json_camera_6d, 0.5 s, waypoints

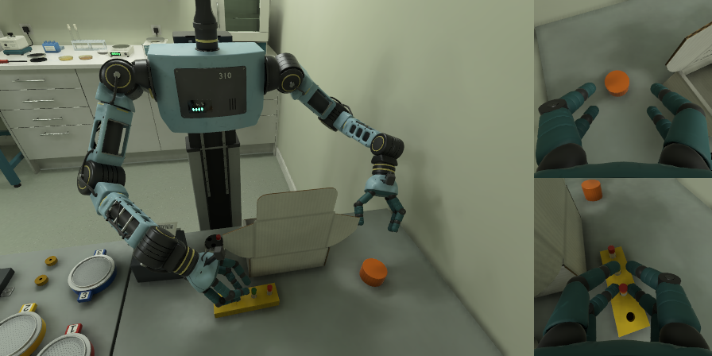R -64 263 644, 76 54 35, -6 60 -80, 7, tips 19 -12 131, 19 11 131, -19 13 131, -19 -13 132. L 300 126 745, -19 97 -13, -97 -17 17, 71, tips 19 44 131, 19 -44 131, -19 -44 131, -19 44 131. Base. Camera 1469, 4 -80 -60
{"right": {"position": [-0.064, 0.263, 0.644], "rotation": [0.644, -0.585, -0.492, -0.061, 0.602, -0.796], "gripper": 0.007, "thumb": [0.019, -0.012, 0.131], "index": [0.019, 0.011, 0.131], "middle": [-0.019, 0.013, 0.131], "ring": [-0.019, -0.013, 0.132]}, "left": {"position": [0.300, 0.126, 0.745], "rotation": [-0.146, -0.160, -0.976, -0.971, -0.166, 0.173], "gripper": 0.071, "thumb": [0.019, 0.044, 0.131], "index": [0.019, -0.044, 0.131], "middle": [-0.019, -0.044, 0.131], "ring": [-0.019, 0.044, 0.131]}, "base": [0.000, 0.000, 0.000]}

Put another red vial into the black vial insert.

{"right": {"position": [-0.106, 0.232, 0.633], "rotation": [0.647, -0.627, -0.433, 0.069, 0.614, -0.786], "gripper": 0.007, "thumb": [0.019, -0.011, 0.131], "index": [0.019, 0.011, 0.131], "middle": [-0.019, 0.007, 0.130], "ring": [-0.019, -0.008, 0.131]}, "left": {"position": [0.300, 0.126, 0.745], "rotation": [-0.147, -0.160, -0.976, -0.971, -0.166, 0.173], "gripper": 0.071, "thumb": [0.019, 0.044, 0.131], "index": [0.019, -0.045, 0.131], "middle": [-0.019, -0.043, 0.131], "ring": [-0.019, 0.044, 0.131]}, "base": [0.000, 0.000, 0.000]}
